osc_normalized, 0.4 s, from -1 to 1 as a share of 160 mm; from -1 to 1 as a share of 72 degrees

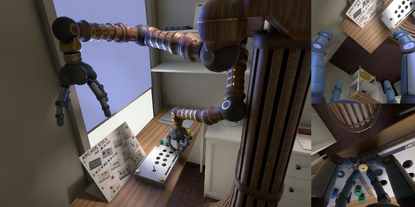R 368 -58 918, 0 0 -100, 93 36 0, 34, tips 0 -26 179, 27 0 179, 0 27 179, -27 0 179. L 526 488 1449, 0 0 -100, 0 -100 0, 195, tips 0 110 179, 110 0 179, 0 -110 179, -110 0 179. Base. Camera -27 914 1722, 45 -80 -39, -88 -47 -7

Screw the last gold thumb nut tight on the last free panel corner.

[0.004, 0.000, 0.002, 0.000, 0.001, 0.490, 0.67, 0.000, 0.020, -0.001, -0.016, 0.000, 0.000, 0.000, -0.012, 0.000, 0.016, -0.001, -0.002, 0.000, 0.000, 0.000, 0.000, 0.000, 0.000, -1.00, 0.000, 0.000, 0.000, 0.000, 0.000, 0.000, 0.000, 0.000, 0.000, 0.000, 0.000, 0.000, 0.000, 0.000, 0.000]
